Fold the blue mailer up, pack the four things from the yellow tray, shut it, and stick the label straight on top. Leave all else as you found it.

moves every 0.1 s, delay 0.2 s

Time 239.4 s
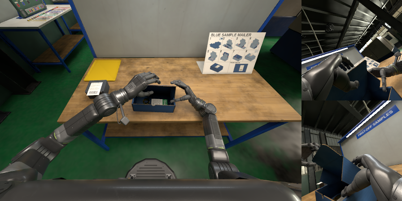C553 R532618352402514514501434576093t515492624i521601625m504601625r487601622l472601604e572633252 L504592335569553549453585474047t515484625i521422625m504422625r488421622l472420609e395612269 E500552

L501518505
L501516509
L501514512i501501500
L500513514
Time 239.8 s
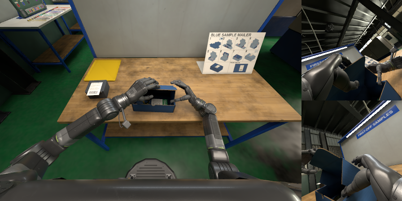C553 R532618352402514514501434576093t515492624i521601625m504601625r487601622l472601604e572633253 L504600336569553549453585474047t515484625i521422625m504422625r488421622l472420609e395613267 E500552

L501511516
L501507518
L502504516i499500500
hold
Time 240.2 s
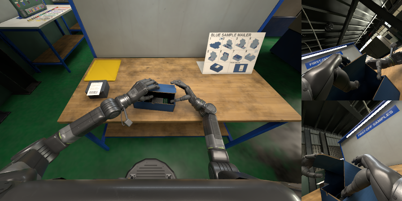C553 R532618352402514514501434575093t515492624i521601625m504601625r487601622l472601604e572633253 L504605341569553550453585474047t515484625i522422625m504422625r488421622l472420609e395611270 E500552

hold
hold
R501498500503500498500t500502500i500497500m500497500r500498500l500498501 L498492493
R501496500506499497500t500508500i500491500m500491500r500493500l500493503 L494484484500502499500
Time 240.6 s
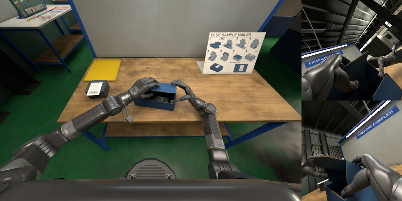C553 R532618352402514514501434576093t515492624i521601625m504601625r487601622l472601604e572633252 L504606344569553550453584474047t515484625i521422625m504422625r488421622l472420609e396609273 E500552

R502494500508499495500t500511500i500488500m500488500r500489500l501491504 L490476471500506499500
R502494499508499495500t500511500i500488500m500488500r500489500l501492503 L488471464500510500500
R501495499506499496500t500499500i500501500m500501500r500494500 L491460471500510500500
R501497499503499498500t500501501i500502501m500504500l500498501 L497452486500506500500
